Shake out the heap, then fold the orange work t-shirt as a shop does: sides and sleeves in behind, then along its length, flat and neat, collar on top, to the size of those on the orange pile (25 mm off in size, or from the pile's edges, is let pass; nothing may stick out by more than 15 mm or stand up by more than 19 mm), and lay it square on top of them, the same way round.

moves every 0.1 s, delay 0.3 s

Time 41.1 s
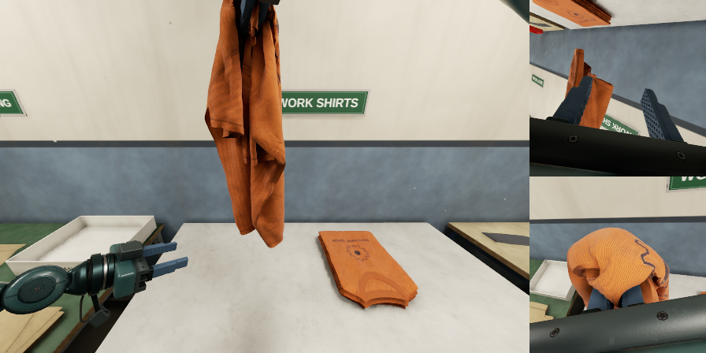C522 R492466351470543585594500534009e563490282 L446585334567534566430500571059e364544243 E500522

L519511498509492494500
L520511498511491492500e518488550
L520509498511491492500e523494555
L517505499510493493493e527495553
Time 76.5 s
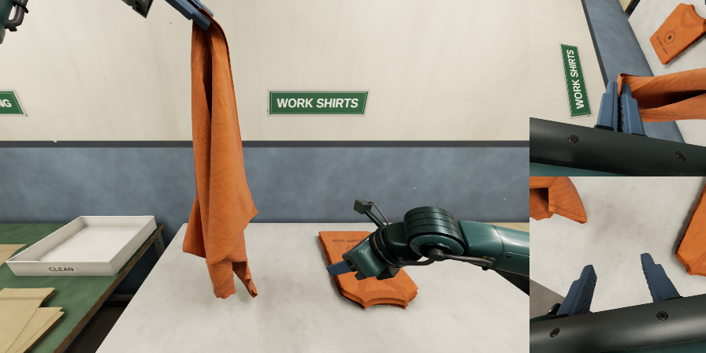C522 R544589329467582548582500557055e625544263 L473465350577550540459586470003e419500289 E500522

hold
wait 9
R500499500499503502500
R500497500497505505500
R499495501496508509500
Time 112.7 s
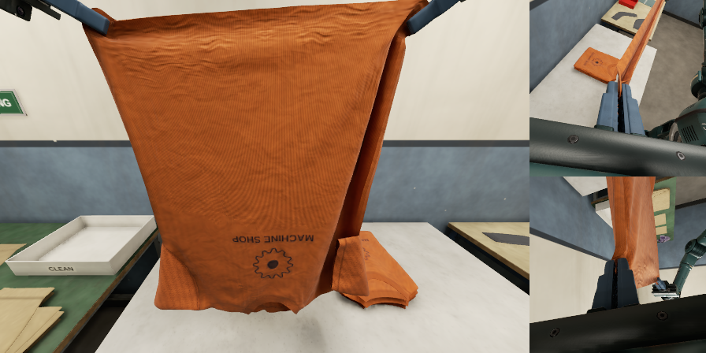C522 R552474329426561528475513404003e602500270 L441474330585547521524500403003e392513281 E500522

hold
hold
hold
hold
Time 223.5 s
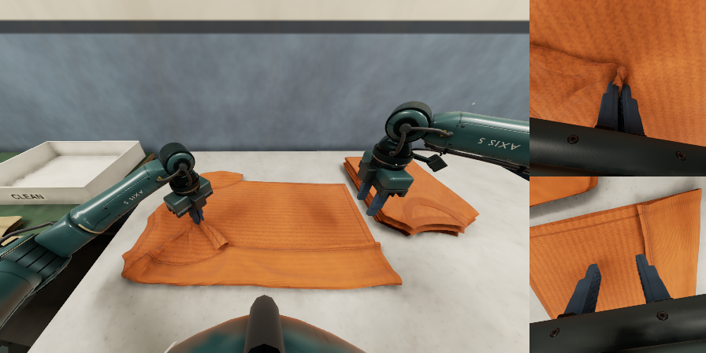C538 R564584326500600500499500400043e618529275 L449608334500600500558500581003e396576286 E500538

L499488503498496501500e498484508
L499493503498496501500e499488506
L499499504498498501500e501492505
L500503505498499501500e502493505
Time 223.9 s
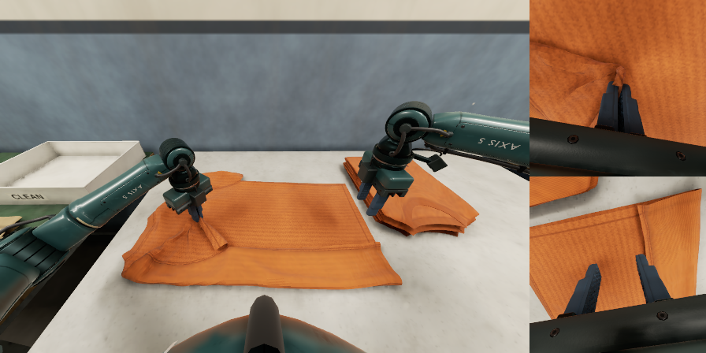C538 R564584327500600500499500400043e618529275 L449605334499600498556502583003e396574288 E500538

L500509505498500501500e501493504
L500511505499500501500e500492504
L500509503499500501500e500496502
Le500498501
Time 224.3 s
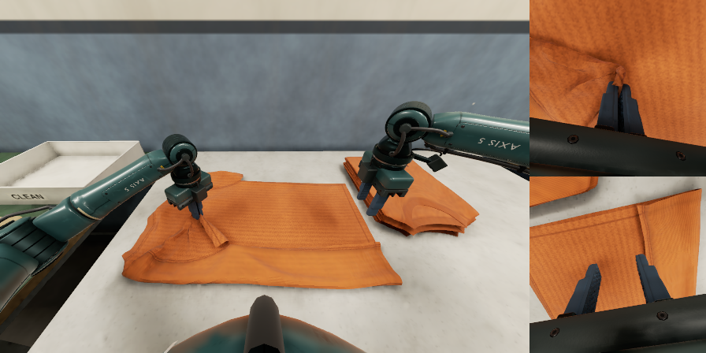C538 R564584326500600500499500400043e618529275 L449605336498600495553506585003e396570290 E500538

hold
hold
hold
hold
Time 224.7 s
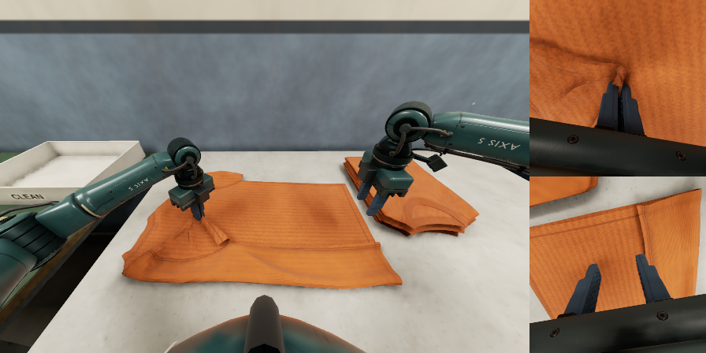C538 R564584326500600500499500400043e618529275 L449608337496600494553507584003e396568291 E500538

L500500500500501500510
L500500500500501500513e498494501
L500500501e498492502
L500499502500500501510e498492502
L501500503501500500500e499493502
L502500503501500500506e499493502
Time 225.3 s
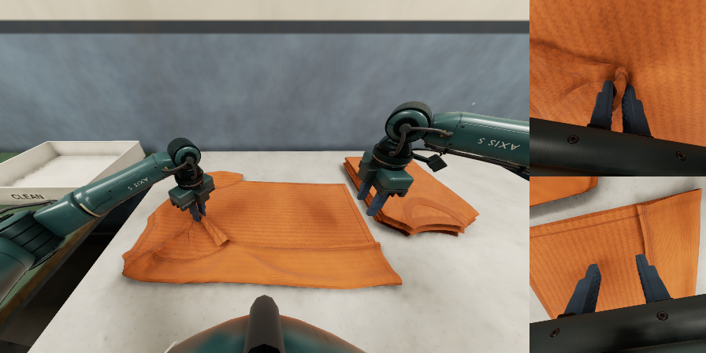C538 R564584326500600500499500400043e618529275 L449608337496600494554507584015e396567291 E500538

L503499505501500499500
L504499506
hold
hold
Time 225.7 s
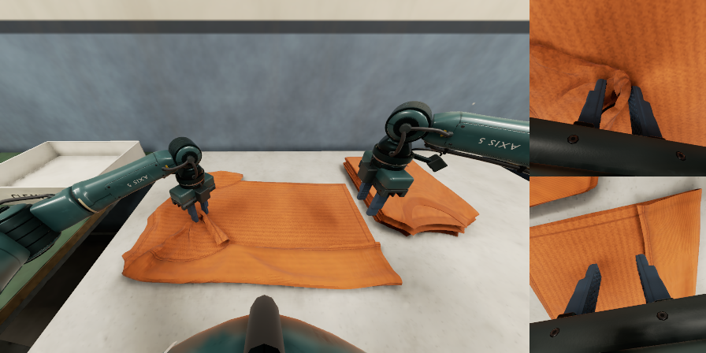C538 R564584327500600500499500400043e618529275 L449608338496600495554506584028e395563292 E500538

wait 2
L501495503503498499505
L502490506505496497512
L502484508507494496500
L502480508507493496500
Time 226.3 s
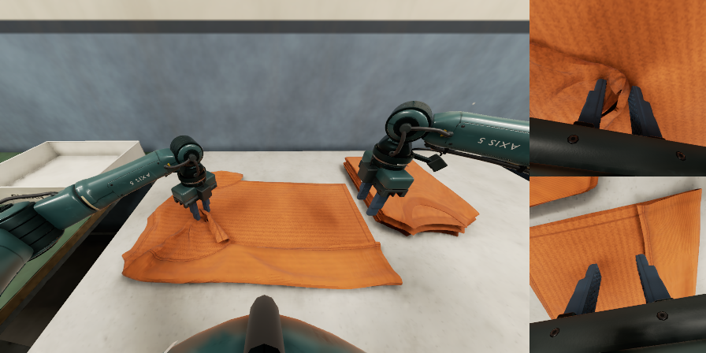C538 R564584326500600500499500400043e618529275 L450607340497600495554506584028e396563293 E500538

L498479506506492497500
L493480504505491498500
L486481503504491499500
L482480504503491499503
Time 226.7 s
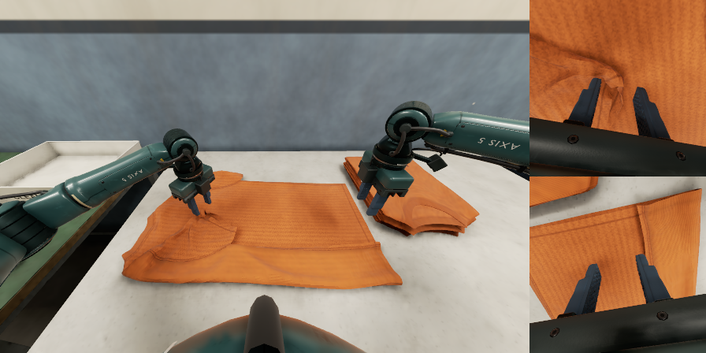C538 R564584326500600500499500400043e618529275 L451601343502600504547496588040e394561292 E500538

L476482505503491499500
L471483505503491498500
L466483505503491498500
L464484505503491499500
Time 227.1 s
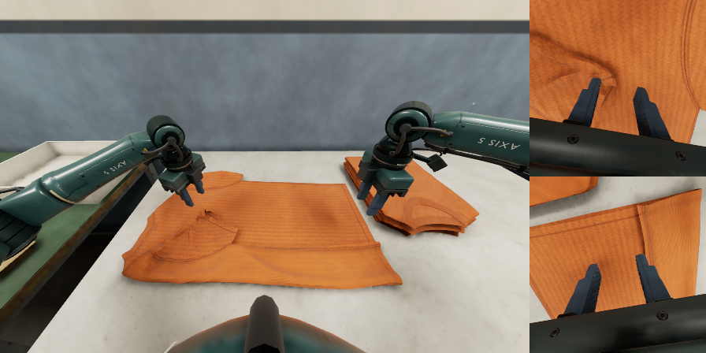C538 R564584326500600500499500400043e618529275 L446593344503599510536489593043e390558290 E500538

L468488504503493500500
L475492502502495500500
L486496501501497500500
hold
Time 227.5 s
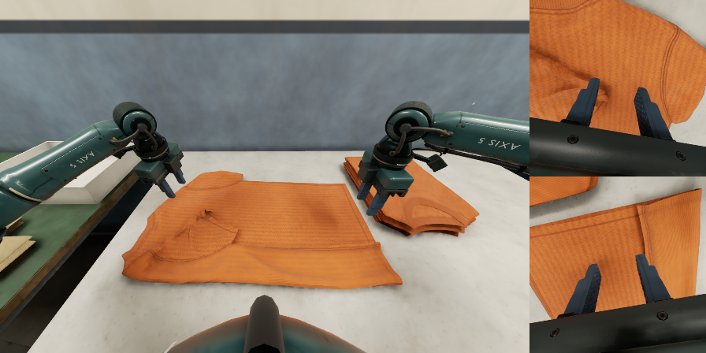C538 R564584326500600500499500400043e618529275 L433586346504599515523484596043e384555284 E500538

hold
L500500500500500500500
B500500499
B501500489
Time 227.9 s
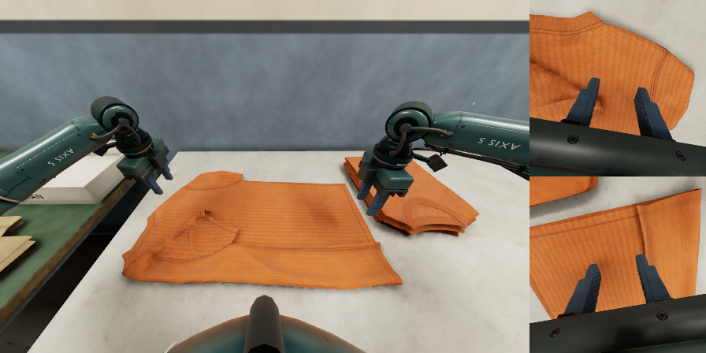C538 R564584326500600500499500400043e618529275 L426584347503598517518482597043e381554281 E500538

B503500472
B504500457
B505500452
B504500460
B502500478
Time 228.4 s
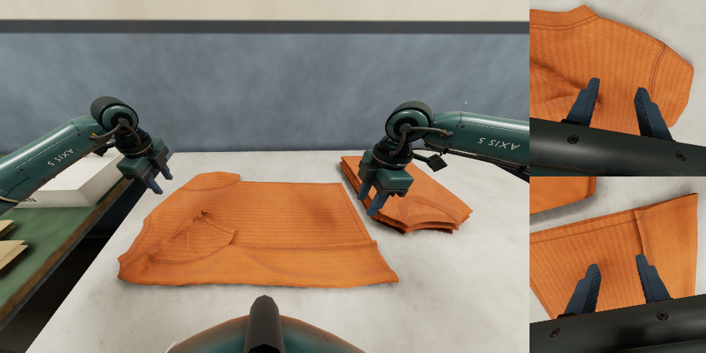C538 R564583327500600500499500400043e619529276 L426584347503598518518482597043e381554281 E500538

hold
hold
hold
hold
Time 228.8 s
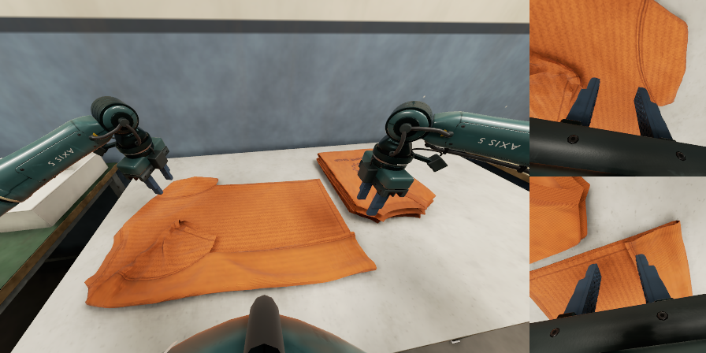C538 R564584326500600500499500400043e618529275 L426584347503598517518482597043e381554281 E500538

hold
R496502508501499500500 L498501505500499500500
R493504518 L495503511500497500500
R488506530501498500500 L492506518499495500500
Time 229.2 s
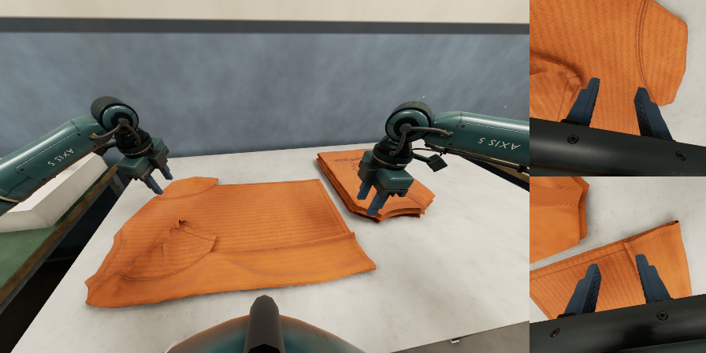C538 R564584326500600500499500400043e618529275 L426584347503598517518482597043e381554281 E500538

R485507538502497500500 L490507523499493500503
R483508543503496500500 L489507526499492500500
R484508543503497500500 L489507525500493500500
R483508542503497501500 L489506525500493500500
